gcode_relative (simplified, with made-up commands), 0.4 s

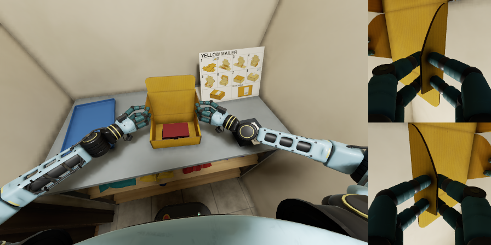R 517 -118 992, 73 68 -9, -68 73 1, 1, tips 19 -6 129, 19 11 132, -19 9 132, -19 -8 130. L 517 123 990, 73 -67 -11, 68 74 -1, 1, tips 19 5 129, 19 -12 132, -19 -9 132, -19 8 130. Base. Head -6 52. Camera 128 -8 1392, 61 -6 -79, -10 -99 0

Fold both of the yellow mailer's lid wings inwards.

T1 G91 G1 X-6.5 Y-31.8 Z-0.9 A-0.2 B0.3 C8.5 S57.5
T1 M100 (thumb) 0.1 -31.9 1.4
T1 M100 (index) 0.0 26.4 -0.8
T1 M100 (middle) 0.0 28.1 -0.4
T1 M100 (ring) 0.0 -35.6 -0.2
T2 G91 G1 X-6.0 Y32.1 Z-0.1 A0.3 B-0.1 C-8.6 S58.0
T2 M100 (thumb) 0.0 35.1 0.9
T2 M100 (index) 0.0 -25.4 -0.9
T2 M100 (middle) 0.0 -27.4 -0.9
T2 M100 (ring) 0.0 35.3 -0.7
